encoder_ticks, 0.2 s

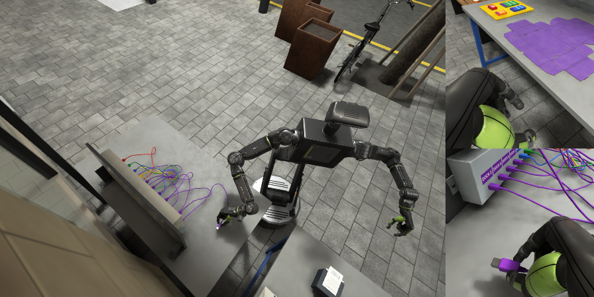R joints 41 55 -55 91 16 -98 158, 509 -492 62, 54 -26 -80, -44 -90 -1, 3, tips 16 35 124, 15 60 125, 7 45 63, -10 43 56, -22 42 51. L joints -43 59 48 122 60 -53 64, 398 459 180, 40 -44 -80, -74 -67 0, 18, tips 15 -24 124, 15 -70 125, 7 -43 74, -10 -41 66, -21 -39 59. Torso joints 457. Base. Camera 841 -518 1310, -57 -3 -82, -17 98 8
2512,2673,1423,3087,2230,933,3843,3,16,35,124,15,60,125,7,45,63,-10,43,56,-22,42,51,1555,2715,2597,3431,2735,1449,2778,18,15,-24,124,15,-70,125,7,-43,74,-10,-41,66,-21,-39,59,457,0,0,2048

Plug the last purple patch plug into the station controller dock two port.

2504,2723,1445,3145,2255,914,3835,0,17,48,120,18,46,120,7,45,63,-10,42,56,-22,42,50,1555,2715,2598,3432,2735,1449,2778,18,15,-24,124,15,-70,125,7,-43,74,-10,-41,66,-22,-39,59,457,0,0,2048
